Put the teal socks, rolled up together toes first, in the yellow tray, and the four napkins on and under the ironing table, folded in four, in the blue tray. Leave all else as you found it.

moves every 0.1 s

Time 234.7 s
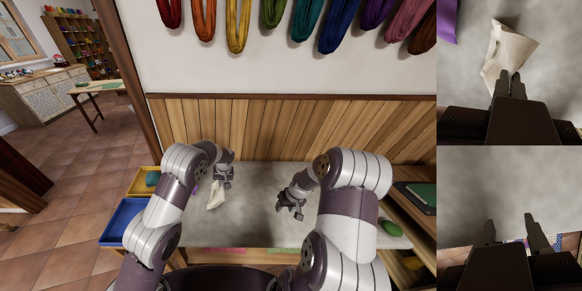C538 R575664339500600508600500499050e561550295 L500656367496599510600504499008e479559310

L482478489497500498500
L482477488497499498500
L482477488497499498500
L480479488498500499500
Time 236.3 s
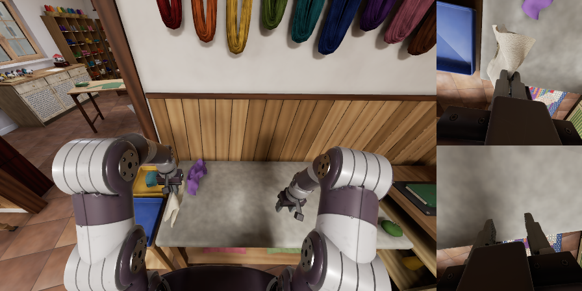C538 R575664339500600508600500499050e561550296 L448643347500600500600500499008e450541291

hold
hold
hold
hold
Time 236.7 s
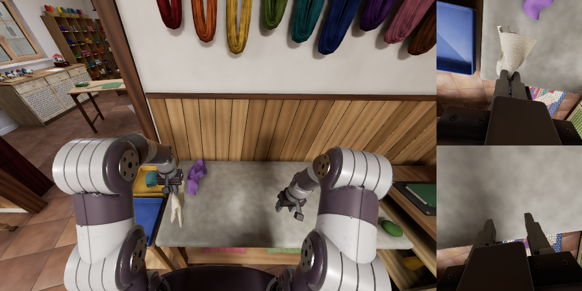C538 R575664339500600508600500500050e561550296 L448643348500600500600500499008e451541291

hold
hold
hold
hold
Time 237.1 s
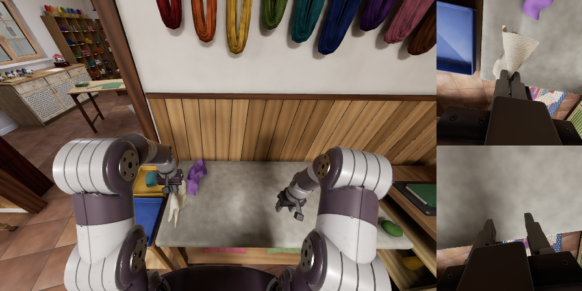C538 R575664339500600508600500499050e561550295 L448643348500600500600500499008e450541291

hold
hold
hold
hold
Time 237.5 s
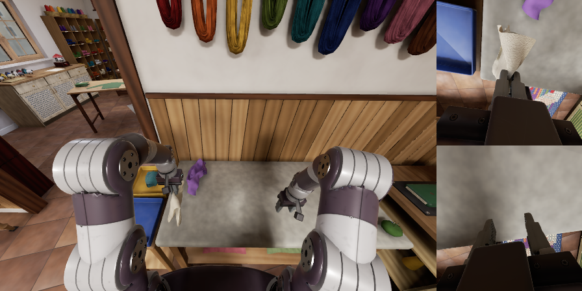C538 R575664339500600508600500499050e561550295 L448643348500600500600500499008e450541291

hold
hold
hold
hold
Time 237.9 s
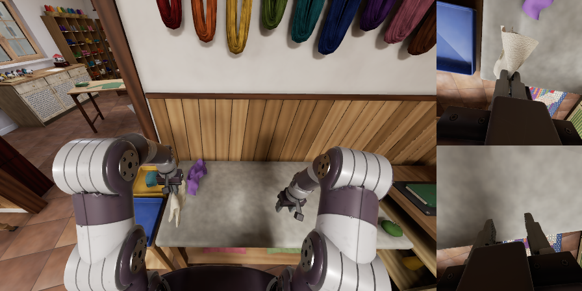C538 R575664339500600508600500499050e561550295 L448643348500600500600500499008e450541291

hold
hold
hold
hold
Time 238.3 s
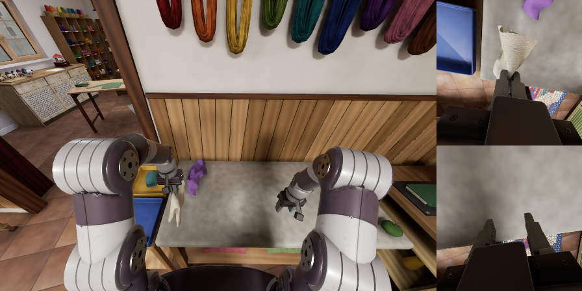C538 R575664339500600508600500499050e561550295 L448643348500600500600500499008e450541291

hold
hold
hold
hold
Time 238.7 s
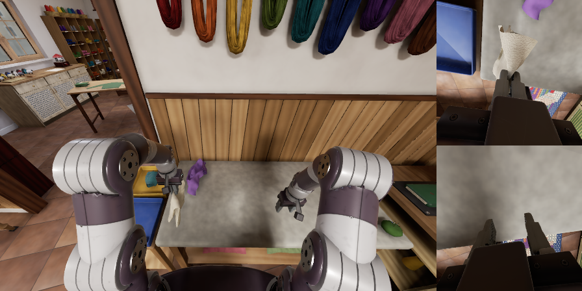C538 R575664339500600508600500499050e561550295 L448643348500600500600500499008e450541291

hold
hold
hold
hold
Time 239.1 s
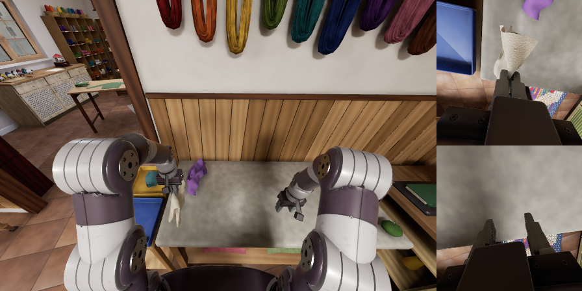C538 R575664339500600508600500499050e561550295 L448643348500600500600500499008e450541291

hold
hold
hold
hold
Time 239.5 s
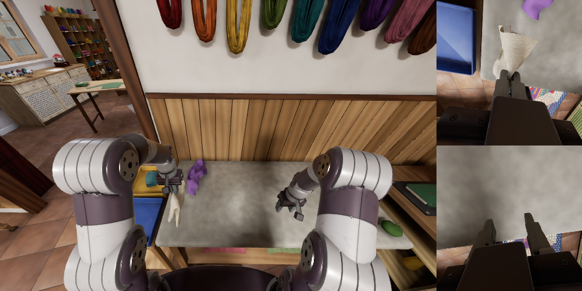C538 R575664339500600508600500499050e561550295 L448643348500600500600500499008e450541291

L482500497
L463501494
L454502493
L454502493
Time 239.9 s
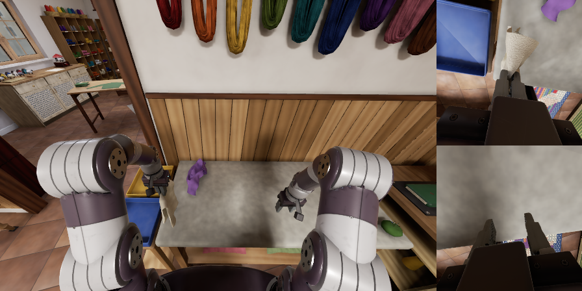C538 R575664339500600508600500500050e561550296 L432643346501600500600499499008e445541291

L455502493
L455502493
L454502493500499502500
L454502494
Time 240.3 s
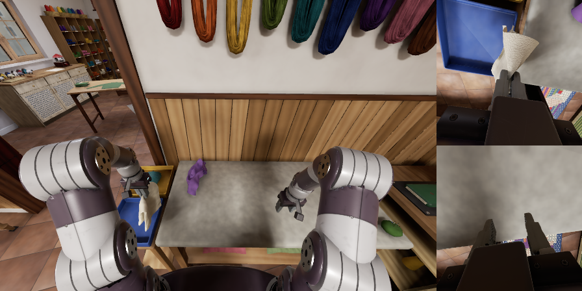C538 R575664339500600508600501499050e561550296 L415644344501600500600499500008e437542291

L454505495500500502500
L454509496500500503500
L454511497500500504500
L454511498500500504500
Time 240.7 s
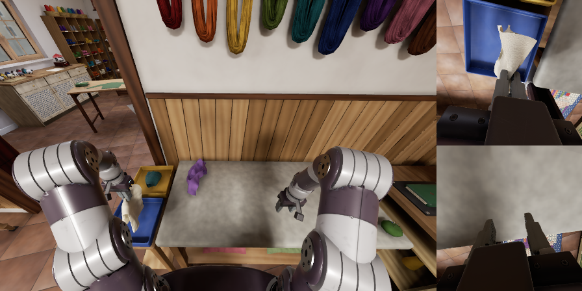C538 R575664339500600508600500499050e562550296 L392648343498600500600502500008e428547294

L454511498500500503500
L457512497500500503500
L468514497500500504500
L480515498500500504500
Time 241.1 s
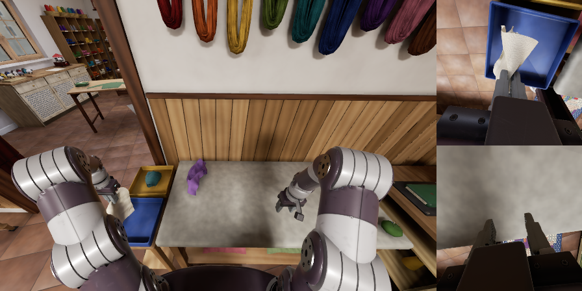C538 R575664339500600508600500499050e562550296 L377654342494600500600506500008e418553297

L487515499500500503500
L488515499500500503500
L488515499501500503500
L489514499501500503500
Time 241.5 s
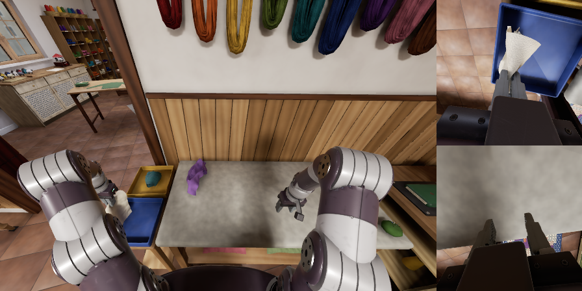C538 R575664339500600508600500499050e562551295 L370660343491600500600509500008e414557300

L494509498
hold
hold
hold
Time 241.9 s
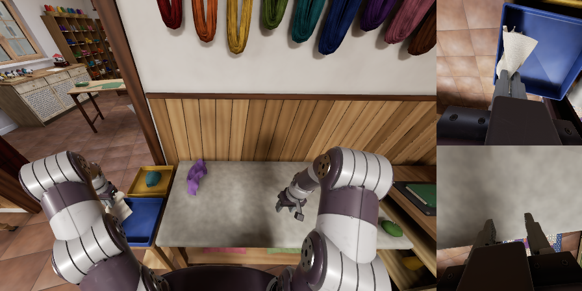C538 R575664339500600508600500499050e562550296 L369662343490599500599510500008e413559301

hold
hold
hold
hold
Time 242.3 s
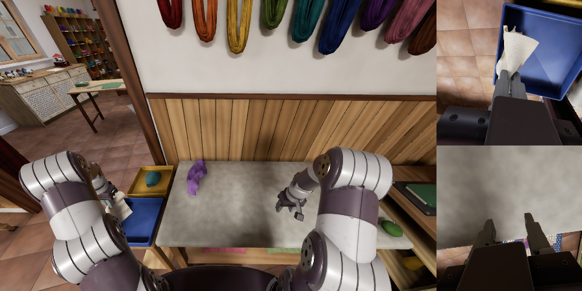C538 R575664339500600508600500499050e562550295 L369662343490599500599510500008e413559301

hold
hold
hold
L505505499500500502500
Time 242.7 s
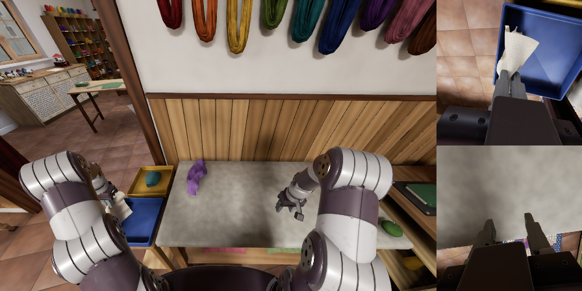C538 R575664339500600508600500499050e562550296 L369662343489599500599511500008e413559301

L508510499
L510512499500500502500
L510511499500500503500
L511511499500500503500
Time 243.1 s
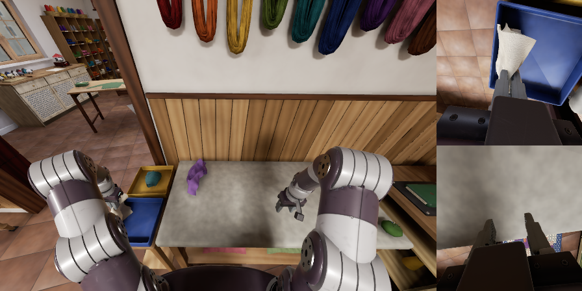C538 R575664339500600508600500499050e562550295 L373668343486599500599514500008e414560303

L513510499500500502500
L513509498501500502500
L513510498501500503500
L513510499500500503500
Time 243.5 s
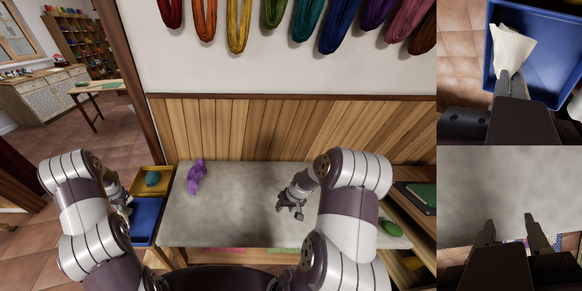C538 R575664339500600508600500499050e562550296 L377671343482598500598518500008e416560304

L513510499500500502500
L513510499500500502500
L513511498500500502500
L513511498500500502500
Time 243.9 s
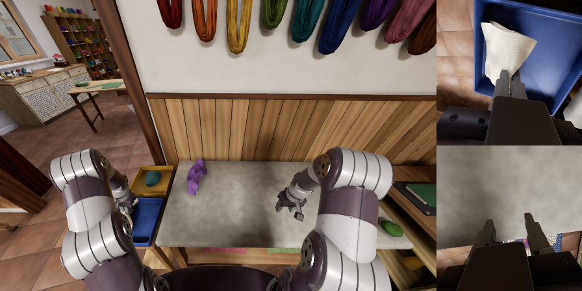C538 R575664339500600508600500499050e562550295 L383677343479598500598521500008e419562307

L513511498500500502500
Re497502504 L513511499500500503500e500510514
L513511498
L513513498500500502500
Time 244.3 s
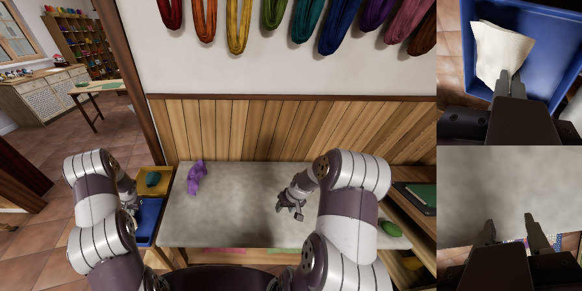C538 R575665339500600508600500499050e562551295 L387682343476597500597524500008e421565311

L512513498500500503500
L511513498
L511513498501500502500
L511513498501500502500
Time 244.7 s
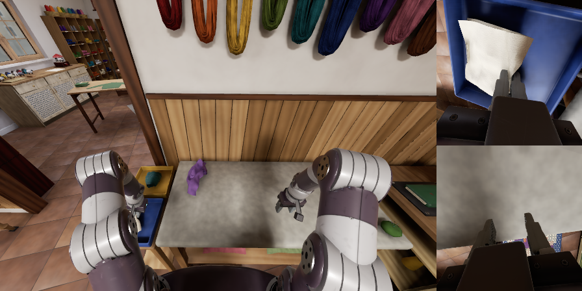C538 R575665339500600508600500499050e562551295 L392688343472596500596528500008e423569313

L511513497500500503500
L510512497
L510511497500500502500
L509510498
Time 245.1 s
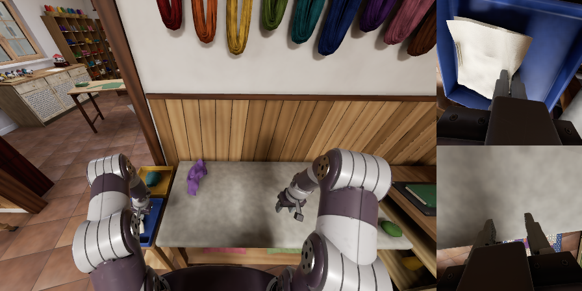C538 R575665339500600508600500499050e561551295 L396693343469595499595531500008e426573315

L508510498500500502500
L508510497
L508510497501500501500
L508508498501500501500
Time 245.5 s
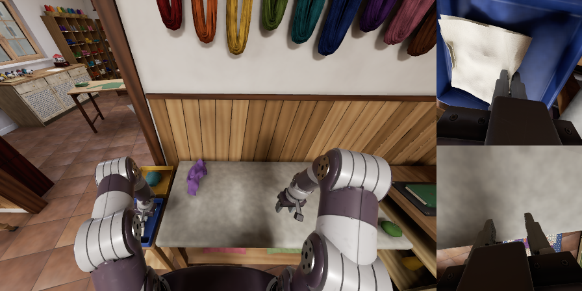C538 R575665339500600508600500499050e561551295 L398697343467595500595533500008e428577317

L507507498500500502500
L506506497
L506506498500500501500
L504504498
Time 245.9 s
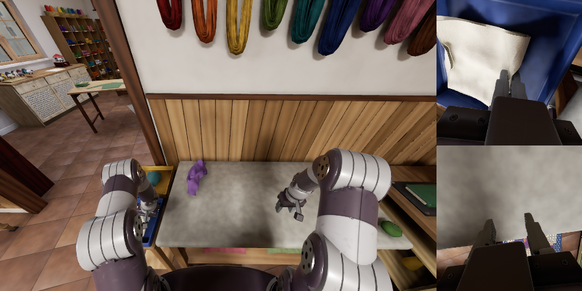C538 R575665339500600508600500499050e561551295 L400700343466594500594534500008e430579318

hold
hold
hold
L505499498501500499500
L508499498501501498500
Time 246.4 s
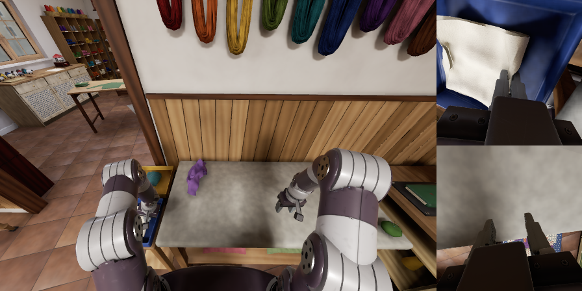C538 R575665339500600508600500499050e561551295 L401700343467594500594533500008e431580317

L509500497500501498500
L508500497500500498500
L505500497
hold
hold
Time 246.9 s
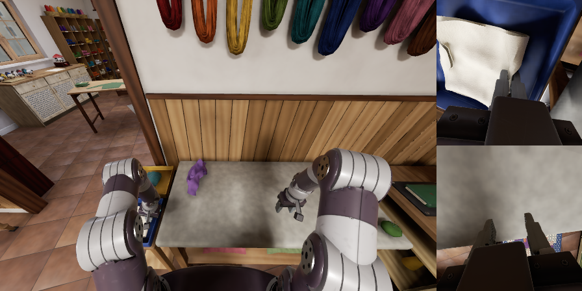C538 R575665339500600508600500499050e561551295 L404700342469595500595531500008e431579317

L502499498500500498514
L502499498500500496534
L502499497500500493500
L502498496500500492507
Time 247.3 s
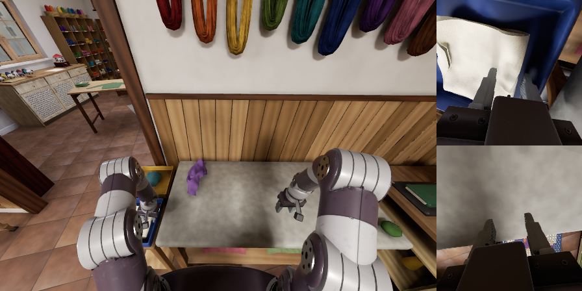C538 R575665339500600508600500499050e561551295 L404699342475597500597525500042e429577318

L502495496500500493500
L502492497500500495500
L502485498501501495500
L501477498501500495500
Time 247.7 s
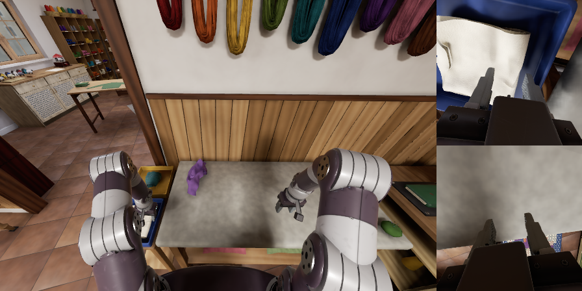C538 R575665339500600508600500499050e562551295 L404696342483599500599517499048e425572318

L501474498500500495500
L503474498500500495497
L514473498500500495500
L525470498500500496500
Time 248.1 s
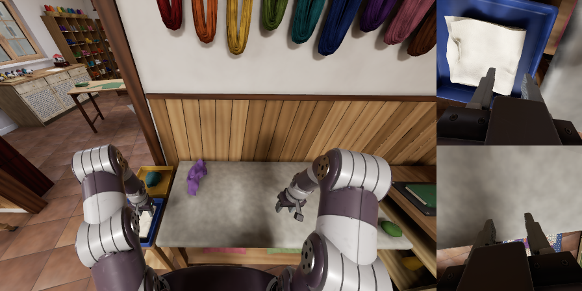C538 R575665339500600508600500499050e562551295 L406683342492600501600508500045e426562312

L531468499500500496500
L531468499499500496500
L531468499499500496500
L531471498500500496500
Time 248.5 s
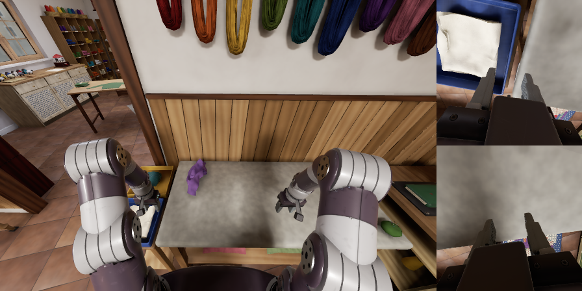C538 R575665339500600508600500499050e561551295 L417671342496600501600504500045e434552305

L534481498500501497500
L538490499
L541496499499500499500
L541497499
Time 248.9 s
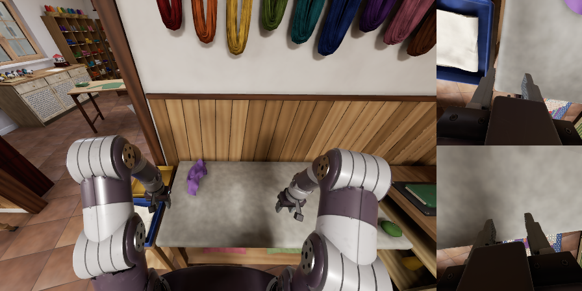C538 R575665339500600508600500499050e561551295 L434664342499600501600501499045e443547302

L541496499
L538497498
L524499498
L510500498
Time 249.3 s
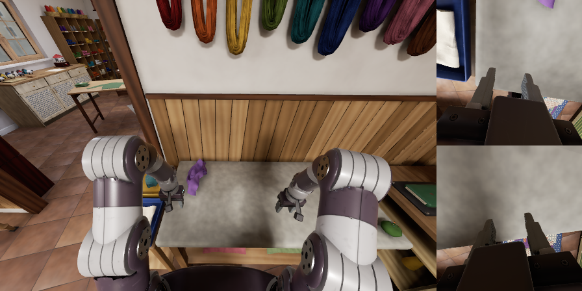C538 R575665339500600508600500499050e561551295 L447662342499600500600501499045e450546301

L502500499
hold
hold
hold
L502500499
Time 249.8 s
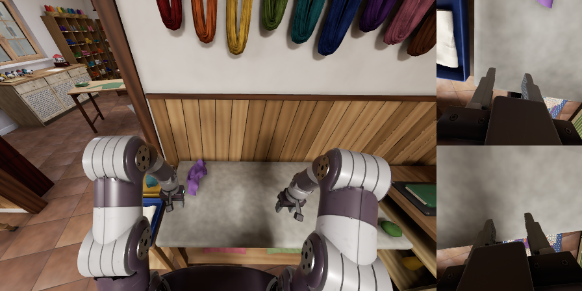C538 R575665339500600508600500499050e561551295 L448662342500600500600500499045e450546301

hold
hold
L505502505501507500500
L509504512501513500500
L511505514501516500500
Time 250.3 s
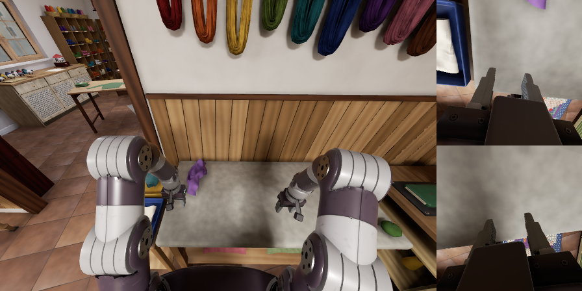C538 R575665339500600508600500499050e561551295 L449663345500600501599500490045e451548303

L511504514501516500500
L510504514501516500500
L510504513501516500500
L510504513501516499500
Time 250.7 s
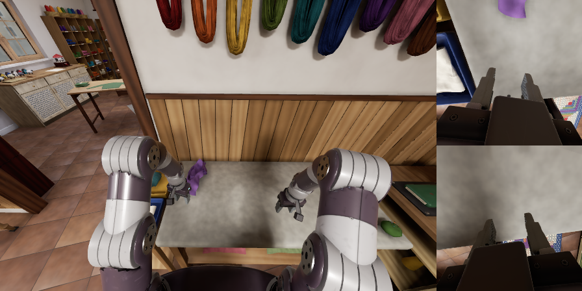C538 R575665339500600508600500499050e561551295 L453665351501600502594500466045e453551307

L510504514501515499500
L510504514501515500500
L510503514501516500500
L510503513501516500500
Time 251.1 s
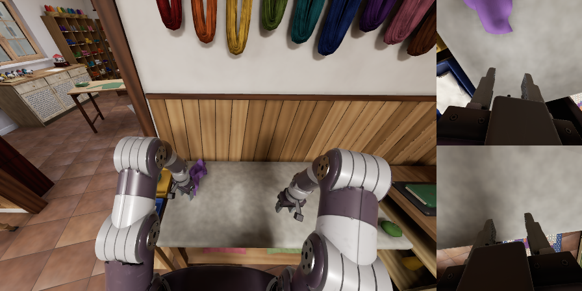C538 R575665339500600508600500499050e561551295 L457667358502600502583499445045e455554311

L510504513501515500500
L510504513501515500500
L510505513501516499503
L510504513501516499500
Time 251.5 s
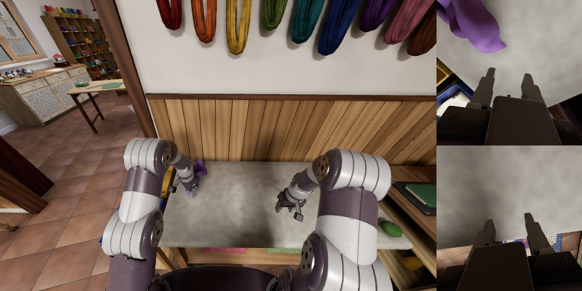C538 R575665339500600508600500499050e561551295 L461669364503600502568499426048e456558315

L510504513501515500500
L510504514502515500500
L509504514502515500500
L503508512501509501500
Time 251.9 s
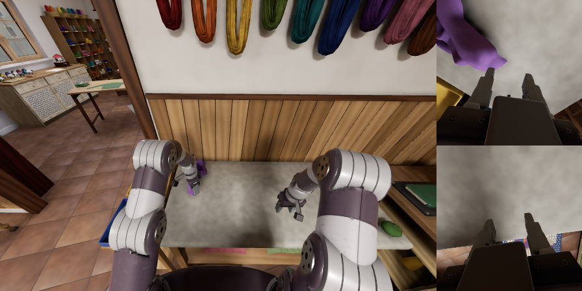C538 R575665339500600508600500499050e561551295 L465670370504600503549500413048e458562319

L498512510500503503500
L495514510500500504500
L496515509501500504500
L498515505
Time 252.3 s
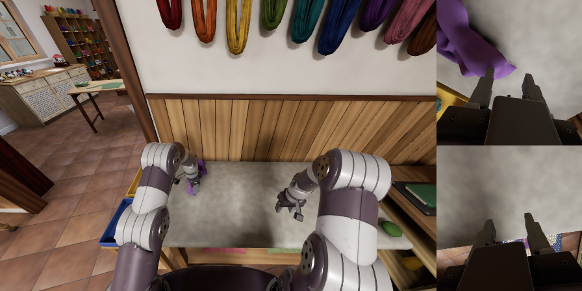C538 R575665339500600508600500499050e561551295 L463676375500600502546502411048e459569323

L500515500
L501515499
L501515498
L501509498
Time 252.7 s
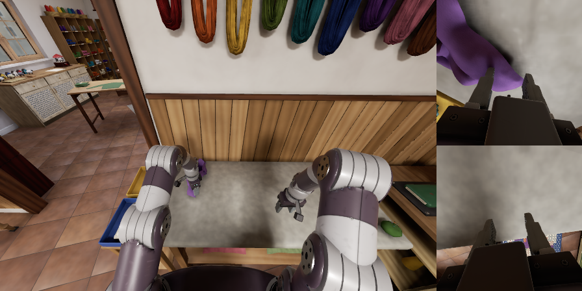C538 R575665339500600508600500499050e561551295 L463683376499600503546503411048e459573326

hold
hold
L501500498
L501501498500500500507
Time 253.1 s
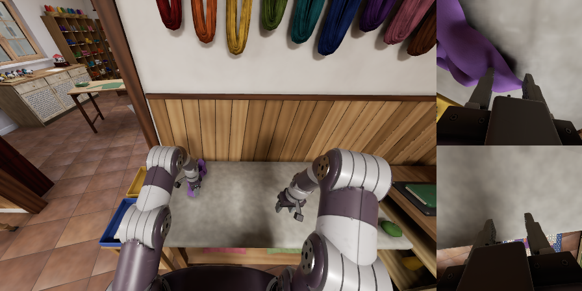C538 R575665339500600508600500499050e561551295 L463684376499600503546503412050e459573326

L502502497
L503502496499500500507
L503502495
L503503494500500500507
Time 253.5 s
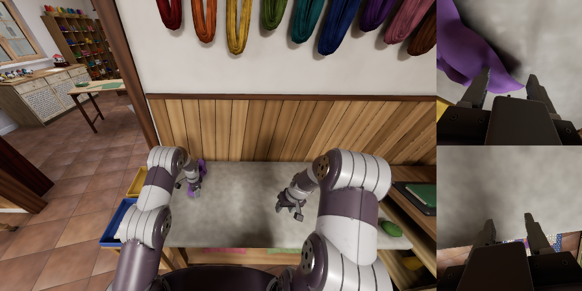C538 R575665339500600508600500499050e561551295 L463685375499600502546502411069e460574326

L503503494500499500500
L503503494499499500507
L503503495
L503503495
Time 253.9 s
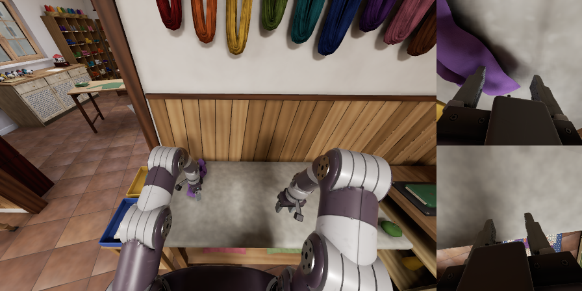C538 R575665339500600508600500499050e561551295 L464686373499600501547501412077e460574326

L502504496
L501504497
L501504498
L501504498
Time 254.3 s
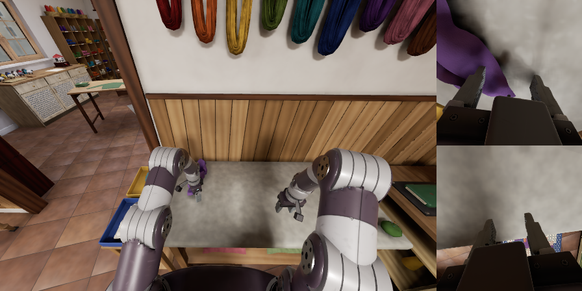C538 R575665339500600508600500499050e561551295 L464688372499600501547501412076e460575327

hold
hold
hold
hold
hold
L501502499
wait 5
L501501498499501500495
